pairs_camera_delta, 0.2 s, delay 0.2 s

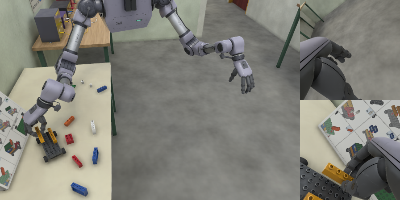R -504 149 1029, -4 81 59, -82 31 -48, 10, tips 14 34 124, 21 58 125, 5 59 125, -12 42 56, -28 39 51. L 476 -78 1237, 0 78 62, -40 -57 72, 96, tips 15 12 123, 26 -105 124, 5 -106 125, -16 -106 122, -40 -102 103. Base. Camera 846, 0 -78 -62

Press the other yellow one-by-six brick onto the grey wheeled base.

R: position x=-1 y=+5 z=+5 rotation rx=-0.3 ry=+0.2 rz=-0.3 grip=-10 thumb thumb_x=+6 thumb_y=+30 thumb_z=-13 index index_x=-1 index_y=-18 index_z=-7 middle middle_x=+0 middle_y=-12 middle_z=-6 ring ring_x=+0 ring_y=+1 ring_z=-1 little little_x=+0 little_y=+1 little_z=+0 | L: position x=+0 y=+0 z=+0 | base forward=+0 left=+0 turn_left=+0.0
